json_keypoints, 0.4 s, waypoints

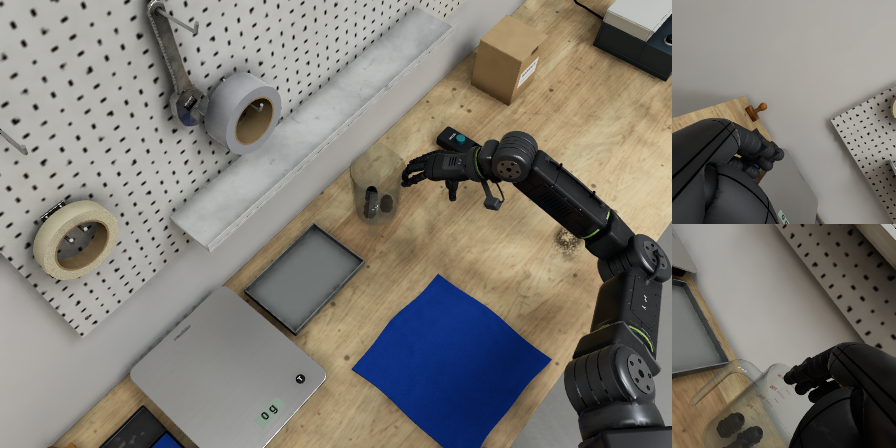R 250 -662 190, 20 -16 -97, 92 -30 24, 81, tips 13 -10 103, 18 89 104, 3 90 105, -11 90 102, -24 88 86. L 493 117 305, -14 -99 3, -95 15 29, 81, tips 13 10 103, 18 -89 104, 3 -89 105, -11 -90 102, -24 -88 86. Camera 452 51 1232, -1 -53 -85, -100 6 -3
{"right": {"points": [226.3, -643.1, 306.3, 203.5, -646.7, 178.3, 296.4, -677.2, 202.1], "thumb": [12.6, -10.4, 103.3], "index": [17.7, 89.0, 104.3], "middle": [3.3, 89.6, 105.3], "ring": [-10.5, 89.9, 102.2], "little": [-23.6, 87.9, 85.7]}, "left": {"points": [510.7, 235.6, 300.9, 445.9, 124.2, 319.2, 541.0, 109.5, 290.0], "thumb": [12.6, 10.3, 103.3], "index": [17.8, -89.0, 104.3], "middle": [3.3, -89.5, 105.3], "ring": [-10.6, -90.1, 102.1], "little": [-23.6, -87.9, 85.8]}}

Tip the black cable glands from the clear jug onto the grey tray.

{"right": {"points": [220.5, -645.5, 305.5, 194.4, -650.8, 178.1, 287.6, -681.8, 200.1], "thumb": [12.5, -10.3, 103.3], "index": [17.8, 89.0, 104.3]}, "left": {"points": [510.7, 235.5, 301.0, 445.9, 124.1, 319.2, 541.1, 109.4, 290.1]}}
